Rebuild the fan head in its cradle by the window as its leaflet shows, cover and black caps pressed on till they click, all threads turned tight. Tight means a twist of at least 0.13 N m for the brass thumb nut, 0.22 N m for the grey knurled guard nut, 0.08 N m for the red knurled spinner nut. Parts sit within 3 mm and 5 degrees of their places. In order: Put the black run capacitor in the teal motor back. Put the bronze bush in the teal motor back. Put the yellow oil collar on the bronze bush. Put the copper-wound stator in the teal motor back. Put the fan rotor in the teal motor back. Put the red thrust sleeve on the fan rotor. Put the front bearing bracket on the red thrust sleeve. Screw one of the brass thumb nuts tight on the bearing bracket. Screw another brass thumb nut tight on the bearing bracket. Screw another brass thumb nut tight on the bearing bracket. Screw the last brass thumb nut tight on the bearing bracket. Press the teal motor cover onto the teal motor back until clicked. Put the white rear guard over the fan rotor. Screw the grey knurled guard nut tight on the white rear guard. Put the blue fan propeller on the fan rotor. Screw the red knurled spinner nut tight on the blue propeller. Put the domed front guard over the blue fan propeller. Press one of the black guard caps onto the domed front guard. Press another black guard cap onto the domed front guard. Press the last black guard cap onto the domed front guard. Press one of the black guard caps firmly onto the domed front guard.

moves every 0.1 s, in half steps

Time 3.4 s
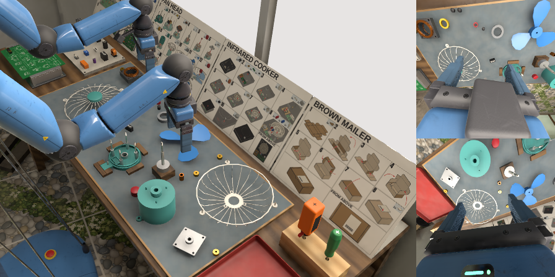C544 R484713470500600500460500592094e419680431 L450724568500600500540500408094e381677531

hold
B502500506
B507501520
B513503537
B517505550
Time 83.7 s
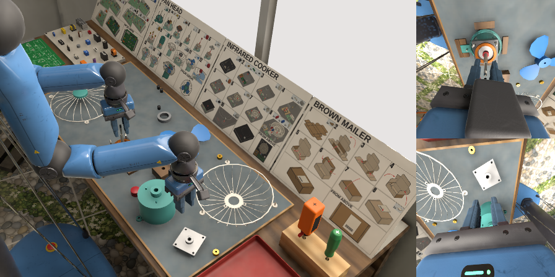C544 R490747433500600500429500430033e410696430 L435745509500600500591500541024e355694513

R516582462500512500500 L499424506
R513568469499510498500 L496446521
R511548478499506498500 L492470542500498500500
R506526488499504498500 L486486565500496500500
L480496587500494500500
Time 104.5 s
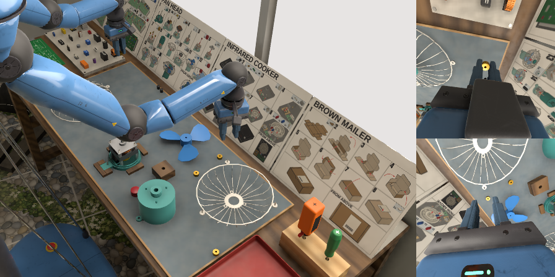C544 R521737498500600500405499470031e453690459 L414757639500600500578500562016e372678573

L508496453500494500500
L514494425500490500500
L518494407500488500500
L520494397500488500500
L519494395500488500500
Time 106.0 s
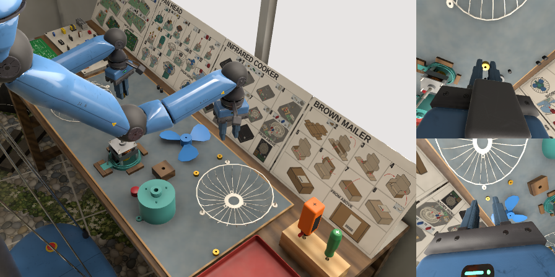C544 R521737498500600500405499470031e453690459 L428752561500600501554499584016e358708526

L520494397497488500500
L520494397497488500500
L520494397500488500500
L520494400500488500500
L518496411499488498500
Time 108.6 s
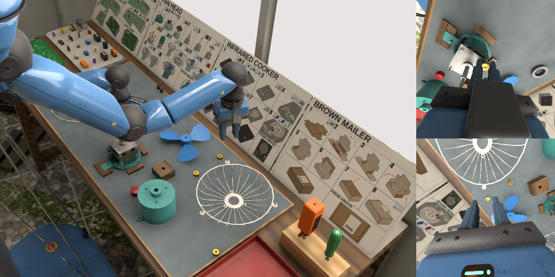C544 R521737498500600500405499470031e453690459 L436758520501600500540500591016e356709515

L500502500500548500500
L500502500500598500500
L500502500500616500500
L500502500500616500500
L500502500502618499500
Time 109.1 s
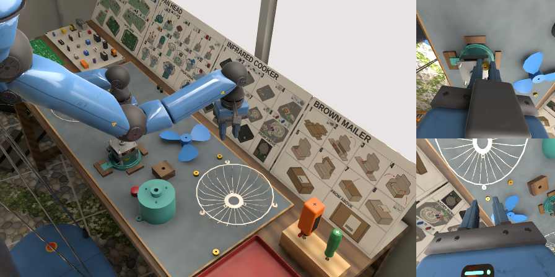C544 R521737498500600500405499470031e453690459 L436758520500600500594500535016e356709515

L500502500502618499500
L500502500500616500500
L500502500500618500500
L500502500500618500500
L500502500500618500500
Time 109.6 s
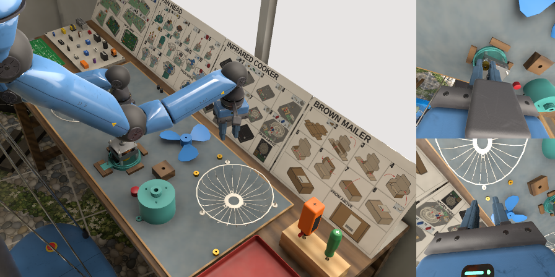C544 R521737498500600500405499470031e453690459 L436759520500600500572500431016e356709515

L500502500500618500500
L500502500502618499500
L500502500502618499500
L500502500500618500500
L500502500500618500500
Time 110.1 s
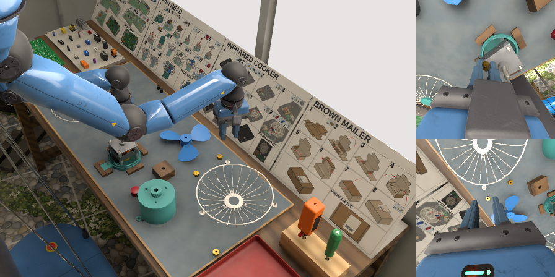C544 R521737498500600500405499470031e453690459 L436759520501600500470500405016e356709515

L500502500500616500500
L500502500500616500500
L500502500502618499500
L500504500502618499500
L500504500500618500500
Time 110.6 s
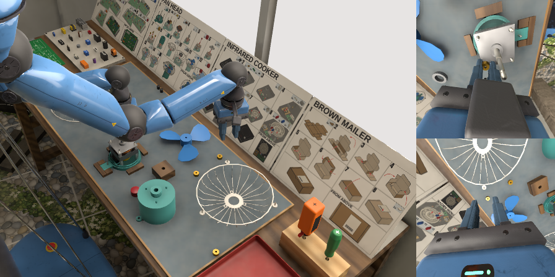C544 R521737498500600500405499470031e453690459 L436759520501600500401501485016e356709515

L500504500500618500500
L500504500500616500500
L500504500500616500500
L500504500500610500510
L500504500500570500507
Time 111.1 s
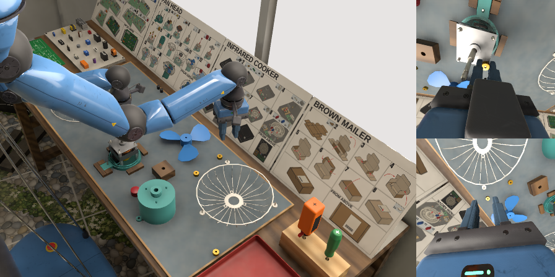C544 R521737498500600500405499470031e453690459 L436759520500600500440500580016e356709515

hold
hold
L500498500502492499500
L500496500502452499500
L500496500500408500500
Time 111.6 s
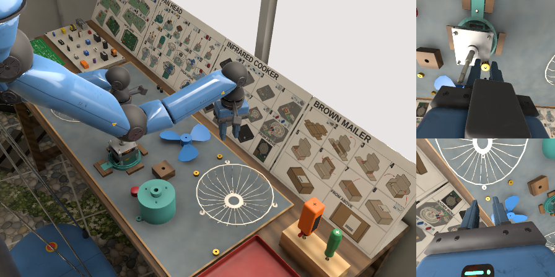C544 R521737498499600500405499470031e453690459 L436759520500600500436500577023e356709515

L500498500500388500500
L500500500500384500500
L500500500500384500500
L500500500500384500500
L500500500500384500500
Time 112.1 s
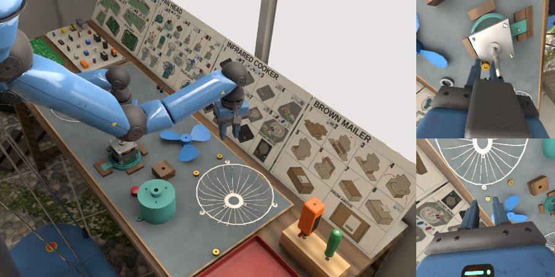C544 R521737498499600500405499470031e453690459 L436759520500600500402500479023e356709515

L500500500500384500500
L500498500500382500500
L500498500500384500500
L500500500499384498500
L500500500499384498500
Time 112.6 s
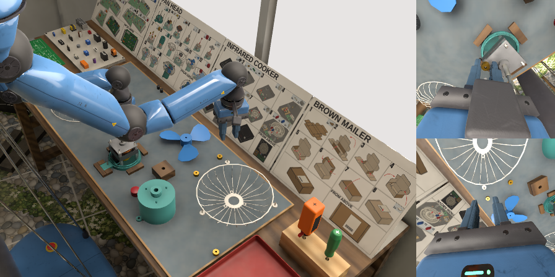C544 R521737498500600500405499470031e453690459 L436759520501600500476500403023e356709515

L499500498500384500500
L499500498498384501500
L500500500498384501500
L500498500500384500500
L500498500500384500500
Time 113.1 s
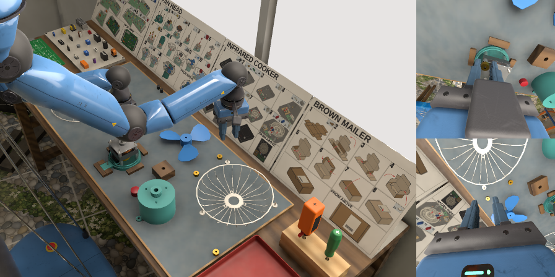C544 R521737498500600500405499470031e453690459 L436759520500600500577500436023e356709515

L500500500500384500500
L500500500500384500500
L500500500500384500500
L500500500500384500500
L500500500500384500500
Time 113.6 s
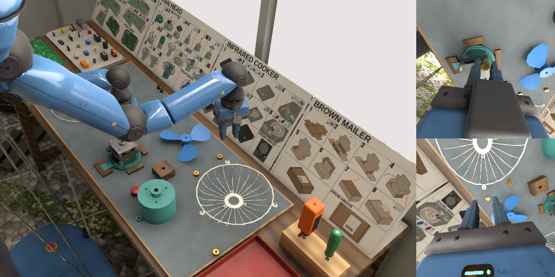C544 R521737498500600500405499470031e453690459 L436759520500600500591500541023e357709515

L499498498500384500500
L497498500500392500477
L498500501500434500500
L500500500500478500500
hold
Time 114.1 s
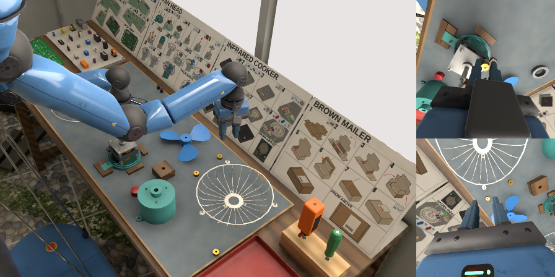C544 R521737498500600500405499470031e453690459 L436759520500600500540500592016e356709515

hold
hold
L500500500500508500500
L500500500500550500500
L500500500500594500500
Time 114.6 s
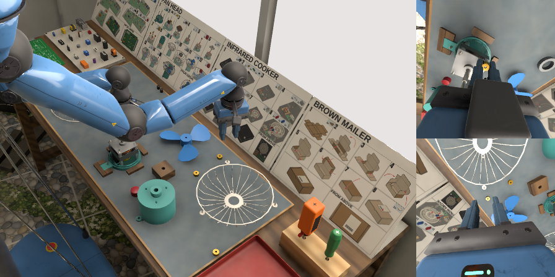C544 R521737498500600500405499470031e453690459 L436759520500600500563500578016e356709515

L500500500500612500500
L500500500499614498500
L500500500499616498500
L500500500500616500500
L500500500502616499500
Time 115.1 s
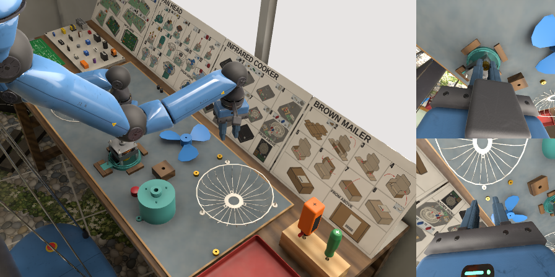C544 R521737498500600500405499470031e453690459 L436759520500600500598500479016e356709515

L500500500500616500500
L500500500500616500500
L500500500500616500500
L500500500500616500500
L500500500500616500500
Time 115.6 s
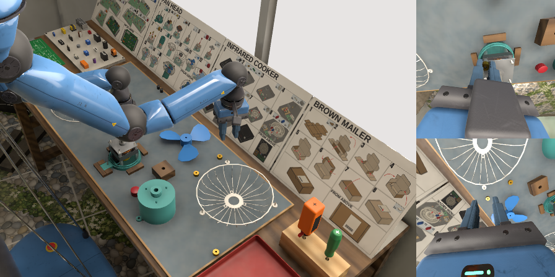C544 R521737498500600500405499470031e453690459 L436759520500600500525500403016e356709515

L500500500500616500500
L500500500500616500500
L500500500500616500500
L500500500500616500500
L500500500500616500500
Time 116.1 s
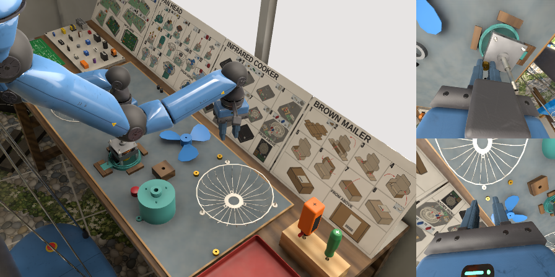C544 R521737498500600500405499470031e453690459 L436759520500600500424500435016e356709515

L500500500500616500500
L500500500500616500500
L500500500500616500500
L500500500500616500500
L500500500500616500500
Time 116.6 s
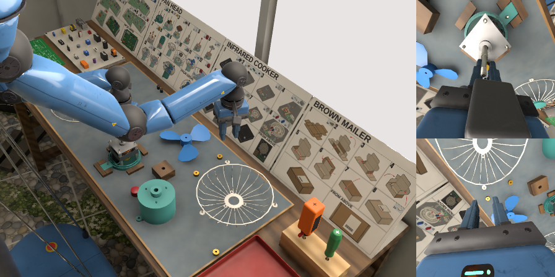C544 R521737498500600500405499470031e453690459 L436759520500600500408500539016e356709515

L500500500500616500500
L500500500500608500510
L500500500500568500508
hold
hold
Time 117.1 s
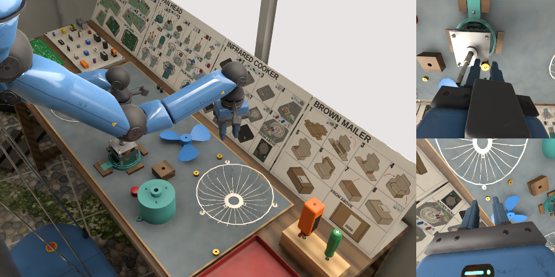C544 R521737498500600500405499470031e453690459 L436759520500600500449500586024e356709515

L500500500500500500500
hold
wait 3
L500500500500450500500
L500500500500402500500
L500498500500386500500
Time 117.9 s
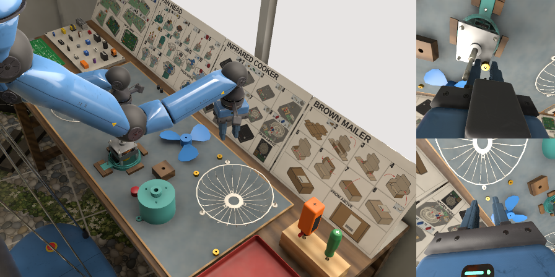C544 R521737498500600500405499470031e453690459 L436759520500600500422500562024e356709515

L500498500500384500500
L500500500500384500500
L500500500500384500500
L500500500500384500500
L500500500500384500500
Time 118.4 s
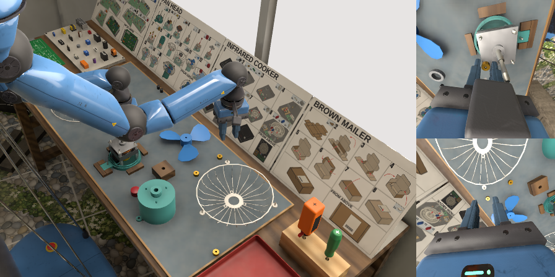C544 R521737498500600500405499470031e453690459 L436759520500600500410500457024e356709515

L499500498500384500500
L499498498500384500500
L500498500500384500500
L500500500500384500500
L500500500500384500500
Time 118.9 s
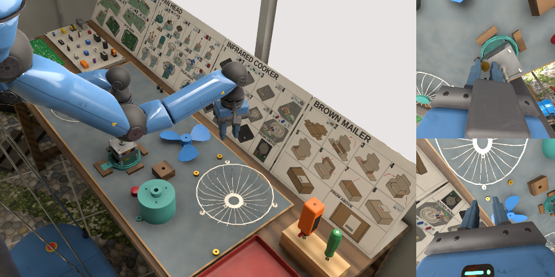C544 R521737498500600500405499470031e453690459 L436759520500600501498501400024e356709515

L500500500499384498500
L500500500499384498500
L498500501498384501500
L498498501498384501500
L500498500500384500500
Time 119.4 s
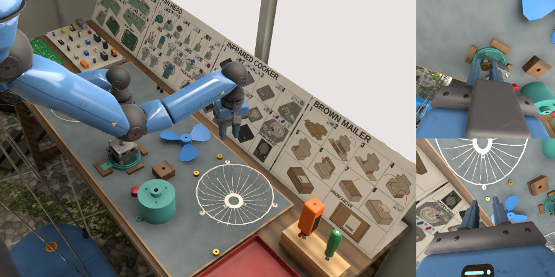C544 R521737498500600500405499470031e453690459 L436759520500600500589500454024e356709515

L499500498500384500500
L499500498500384500500
L500500500500384500500
L500500500500384500500
L500498500500384500500
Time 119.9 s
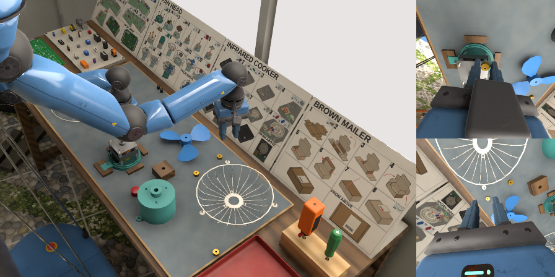C544 R521737498500600500405499470031e453690459 L436759520500600500580500559024e356709515

L500498500500392500476
L500500500500434500500
L500500500500476500500
hold
hold
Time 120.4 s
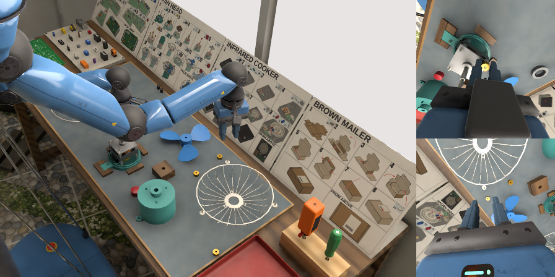C544 R521737498500600500405499470031e453690459 L436759520500600500540500592017e356709515

hold
L500500500500508500500
L500500500500550500500
L500500500500594500500
L500500500500612500500
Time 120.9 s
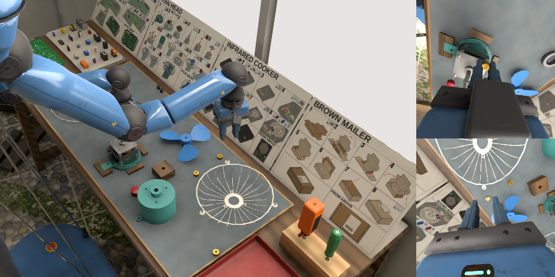C544 R521737498500600500405499470031e453690459 L436759520500600500570500571016e356709515

L500500500502616499500
L500500500500616500500
L500500500500616500500
L500500500500616500500
L500500500500616500500
